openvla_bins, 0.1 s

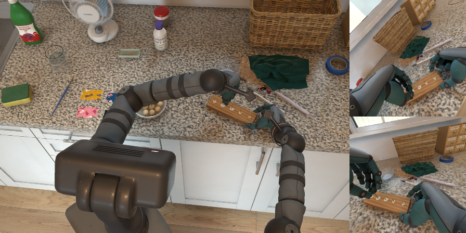R 253 6 1174, -56 10 82, 52 -73 44, 28, tips 15 17 124, 16 76 126, 6 45 63, -10 43 56, -22 41 51. L 170 -56 1146, 5 55 83, -49 74 -46, 15, tips 15 -32 124, 21 -61 125, 4 -62 125, -12 -57 122, -28 -58 109. Camera 1015, -6 -55 -84

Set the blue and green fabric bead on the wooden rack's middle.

128 128 128 128 128 128 36 128 128 128 128 128 128 128 128 128 128 128 128 128 128 128 131 129 130 128 128 128 1 128 126 128 128 129 128 128 128 128 128 128 128 128 128 128
